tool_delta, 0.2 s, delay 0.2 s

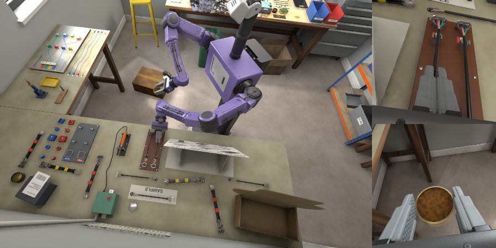R -145 946 777, -82 57 3, 3 0 100, 52. L -118 1010 422, -10 56 -83, -99 0 12, 5. Base. Camera 1057, 5 88 47, 100 -6 0

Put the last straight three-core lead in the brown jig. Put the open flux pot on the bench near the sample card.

R500500500500500500490 L495500510500500500495 B500500500
